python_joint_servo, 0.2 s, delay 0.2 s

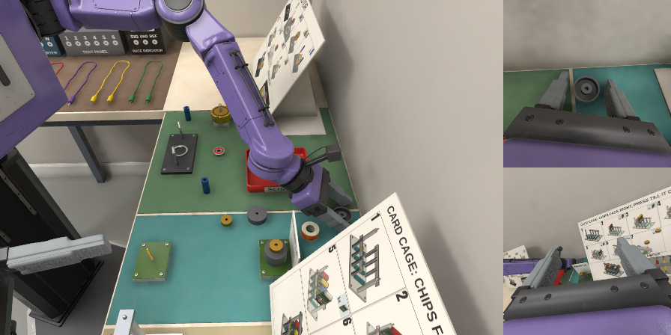R joints 154 101 25 135 45 14 45, 523 -226 1109, 83 55 -8, 52 -81 -26, 94. L joints 91 19 52 67 30 43 84, 738 153 822, 76 4 -64, 5 -100 0, 60. Torso joints 732. Base. Camera 679 -286 1380, -21 66 -72, 96 29 -2
right.servo_j([2.680, 1.754, 0.436, 2.358, 0.791, 0.236, 0.783])
right.gripper.move(0.094)
left.servo_j([1.595, 0.324, 0.904, 1.175, 0.532, 0.745, 1.466])
left.gripper.move(0.060)
torso.move(0.732)
base.move(0.000, 0.000, 0.000)

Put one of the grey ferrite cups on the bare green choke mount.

left.servo_j([1.591, 0.322, 0.905, 1.172, 0.529, 0.746, 1.469])
left.gripper.move(0.032)
